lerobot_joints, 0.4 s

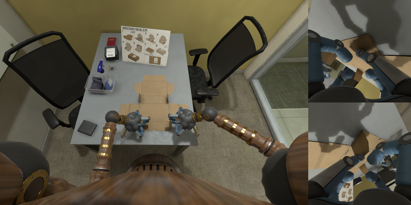R joints 89 50 -134 111 62 -45 -46, 432 -131 76, 11 59 -80, 15 79 60, 10, tips 0 5 176, 35 0 132, 0 34 132, -34 0 132. L joints -6 -18 5 104 39 -78 -81, 430 80 24, 13 -59 -80, -17 78 -61, 14, tips 0 -1 178, 34 0 132, 0 -35 132, -34 0 132. Torso joints 530. Base. Head 1 62. Camera 95 0 1005, 47 1 -88, 2 -100 0
{"right_j1.pos": 88.6, "right_j2.pos": 49.9, "right_j3.pos": -134.1, "right_j4.pos": 110.6, "right_j5.pos": 61.5, "right_j6.pos": -45.0, "right_j7.pos": -46.2, "right_grip.pos": 5, "right_thumb_x.pos": 0.0, "right_thumb_y.pos": 5.1, "right_thumb_z.pos": 175.8, "right_index_x.pos": 34.6, "right_index_y.pos": 0.2, "right_index_z.pos": 132.1, "right_middle_x.pos": -0.1, "right_middle_y.pos": 34.4, "right_middle_z.pos": 132.0, "right_ring_x.pos": -34.3, "right_ring_y.pos": 0.1, "right_ring_z.pos": 132.0, "left_j1.pos": -6.0, "left_j2.pos": -17.9, "left_j3.pos": 5.0, "left_j4.pos": 103.8, "left_j5.pos": 38.5, "left_j6.pos": -78.4, "left_j7.pos": -81.5, "left_grip.pos": 7, "left_thumb_x.pos": 0.0, "left_thumb_y.pos": -0.7, "left_thumb_z.pos": 178.1, "left_index_x.pos": 34.0, "left_index_y.pos": 0.0, "left_index_z.pos": 132.0, "left_middle_x.pos": 0.1, "left_middle_y.pos": -34.7, "left_middle_z.pos": 132.2, "left_ring_x.pos": -34.0, "left_ring_y.pos": -0.1, "left_ring_z.pos": 132.0, "t1.pos": 530.0, "forward.pos": 0.0, "left.pos": 0.0, "turn_left.pos": 0.0, "pan.pos": 1.0, "tilt.pos": 62.1}

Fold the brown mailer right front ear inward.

{"right_j1.pos": 85.8, "right_j2.pos": 42.8, "right_j3.pos": -135.0, "right_j4.pos": 106.0, "right_j5.pos": 54.9, "right_j6.pos": -44.4, "right_j7.pos": -42.8, "right_grip.pos": 7, "right_thumb_x.pos": 0.0, "right_thumb_y.pos": 0.2, "right_thumb_z.pos": 178.2, "right_index_x.pos": 34.7, "right_index_y.pos": 0.2, "right_index_z.pos": 132.0, "right_middle_x.pos": 0.0, "right_middle_y.pos": 34.6, "right_middle_z.pos": 132.6, "right_ring_x.pos": -34.4, "right_ring_y.pos": 0.1, "right_ring_z.pos": 131.9, "left_j1.pos": -6.1, "left_j2.pos": -17.9, "left_j3.pos": 4.5, "left_j4.pos": 103.4, "left_j5.pos": 38.0, "left_j6.pos": -78.0, "left_j7.pos": -81.1, "left_grip.pos": 17, "left_thumb_x.pos": 0.0, "left_thumb_y.pos": 17.1, "left_thumb_z.pos": 186.4, "left_index_x.pos": 34.1, "left_index_y.pos": 0.0, "left_index_z.pos": 132.0, "left_middle_x.pos": 0.1, "left_middle_y.pos": -34.6, "left_middle_z.pos": 132.0, "left_ring_x.pos": -34.1, "left_ring_y.pos": -0.1, "left_ring_z.pos": 132.0, "t1.pos": 528.0, "forward.pos": 0.0, "left.pos": 0.1, "turn_left.pos": 0.0, "pan.pos": 1.1, "tilt.pos": 62.1}
